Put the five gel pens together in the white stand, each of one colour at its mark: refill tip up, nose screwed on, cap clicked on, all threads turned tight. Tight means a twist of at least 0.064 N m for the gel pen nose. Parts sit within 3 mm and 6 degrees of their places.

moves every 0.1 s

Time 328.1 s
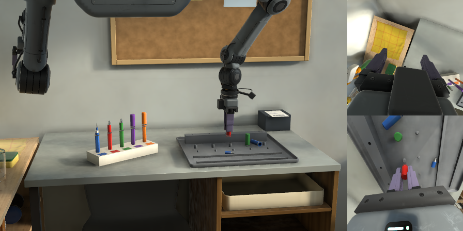C513 R551631726500600500513500401017e583503692 L360570719476590537594512531094e392561620

R466465489499499503500
R454469486499499503500
R448473485499500502500
R445477484499500502500e486498514
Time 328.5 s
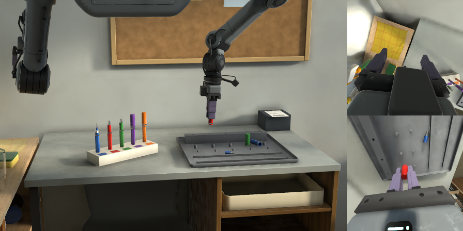C513 R530616720496600500514500401017e584498694 L360570719476590537594512531094e392561620

R443480483499500503500e481500517
R443484483499500503500e477503518
R443486483500500503500e472507518
R442488483500499502500e468506520
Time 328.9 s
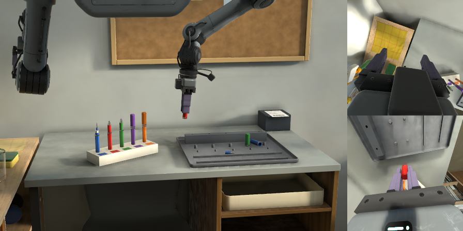C513 R508610713492600499514500401017e574499702 L360570719476590537594512531094e392561620

R441489482499499502500
R441490482499500503500
R442491482499500503500
R442493482500500503500e453509514
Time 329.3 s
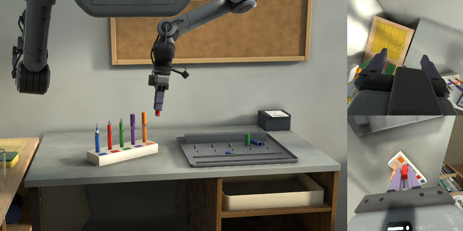C513 R479605704488599498515500401017e557503709 L360570719476590537594512531094e392561620

R441494483500500503500
R443495484
R447496484499500502500
R453497486500500503500
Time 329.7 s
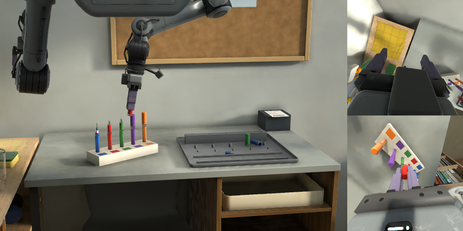C513 R454603697484599497514500401017e535507713 L359570719476590537594513531094e392561619

R460499488500499503500e466505500
R467501490500499503500
R474501492500500502500
R482502495
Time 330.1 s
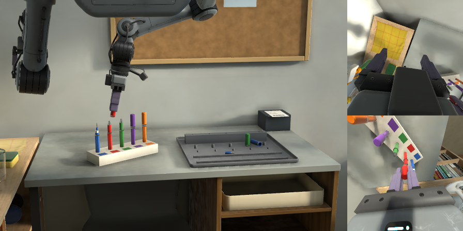C513 R442603693481598497515500401017e523510712 L360570719476590537594512531094e392561620

R489504497500500501500
R495503498
R499501499
hold
hold
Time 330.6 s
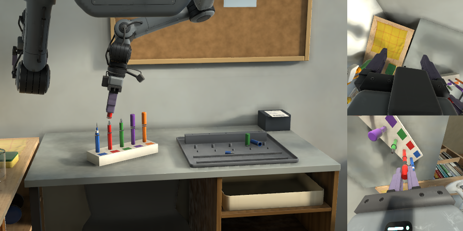C513 R439604692480598497515500401017e520511711 L360570719476590537594512531094e392561620

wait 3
R501503500
R502507500
R502510500
R501510501
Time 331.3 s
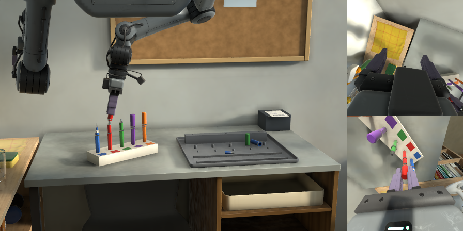C513 R439606692480598497515500401017e521513711 L360570719476590537594512531094e392561620

R500509500
R500507500
R501505500
R500502500
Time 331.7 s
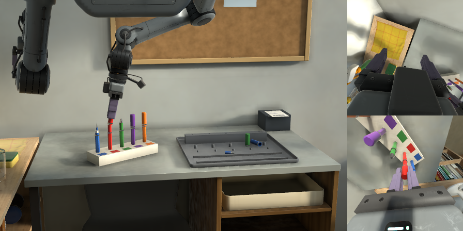C513 R440610692480598497515500401017e521514710 L360570719476590537594512531094e392561620

R496501500
R493500499
R495500499
hold
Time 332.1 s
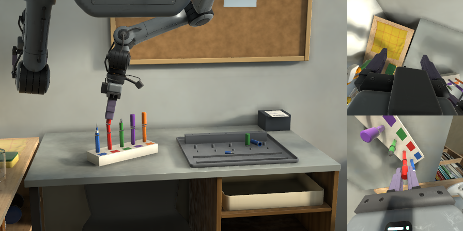C513 R438610692480598497515500401017e519515710 L360570719476590537594512531094e392561620

R500501500
R500502500
R501502500
R502502500
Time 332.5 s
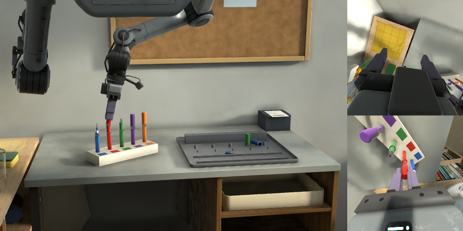C513 R438611692480598497515500401017e519515710 L360570719476590537594512531094e392561620

R502502500
hold
hold
hold
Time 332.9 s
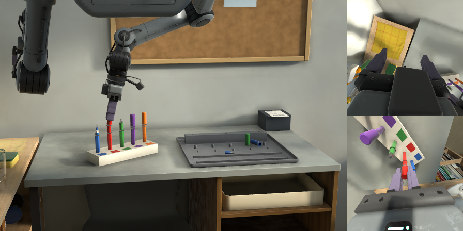C513 R438611692480598497515500401017e519515709 L360570719476590537594512531094e392561620

R500500500500500497500
R499500500500500494500
R498501500501500491500
R499502500501500490500
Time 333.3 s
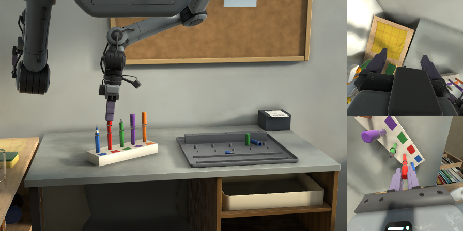C513 R438612692490599498515500401017e513515709 L360570719476590537594512531094e392561620

R499504500501500491500
R499505500501500493500
R499506500501500496500
R500508500501500498500
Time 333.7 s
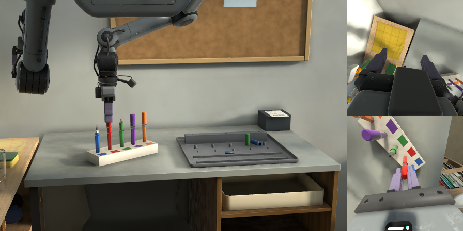C513 R437613692499600499515500401017e504515707 L360570719476590537594512531094e392561620

R501510500
R502513498
R502516498500500500500e499505497
R503519498e499506497
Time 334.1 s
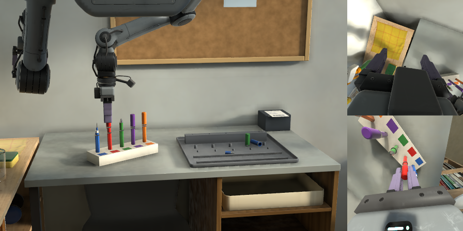C513 R437614693500600499515499401018e503514706 L359570719476590537594512531094e392561619

R504520498
R502517498
hold
hold
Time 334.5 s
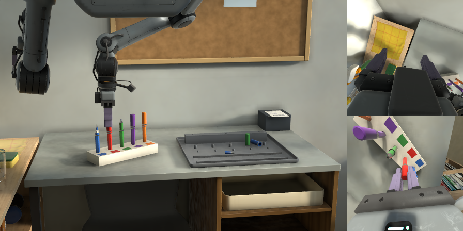C513 R437618692499600499515499401017e503516705 L359570719476590537594512531094e392561620

R503502500
R503498500
R502495500
R502493500
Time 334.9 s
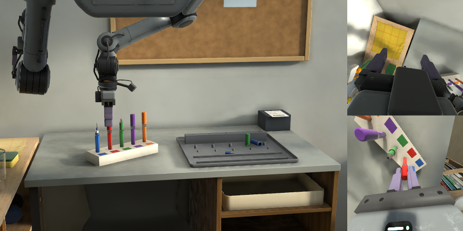C513 R437617692498600500515500401017e504516706 L360570719476590537594512531094e392561620

R502495501
hold
hold
R501503500
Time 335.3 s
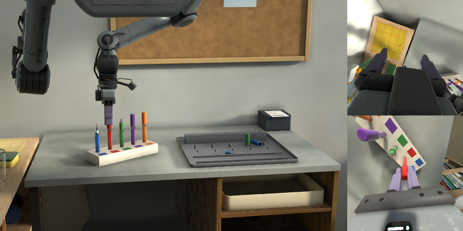C513 R437616692498600499515500401017e504515706 L359570719476590537594512531094e392561620

R501507500500500499510
hold
R502502500
hold
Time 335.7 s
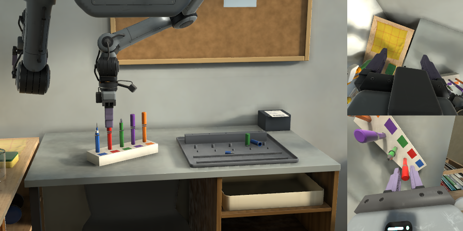C513 R438618692499600499515500401027e504516706 L360570719476590537594512531094e392561620

hold
hold
hold
hold
R499492500
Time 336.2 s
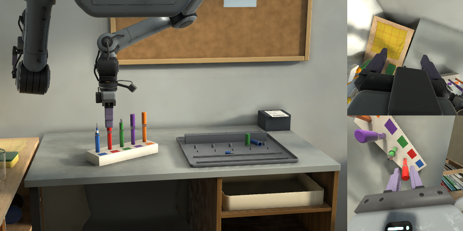C513 R438618692499600499515499401027e503516706 L360570719476590537594512531094e392561620

R500484500
R505478502
R512476503
R528481508
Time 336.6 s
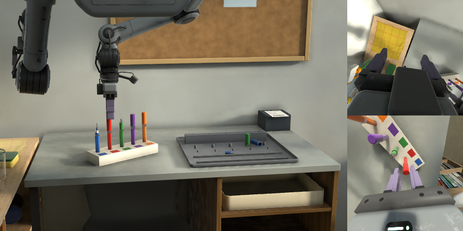C513 R440609693499600499515500401027e507512709 L360570719476590537594512531094e392561620

R543489512e540488513
R553494514
R556497515
R557499515500500499500
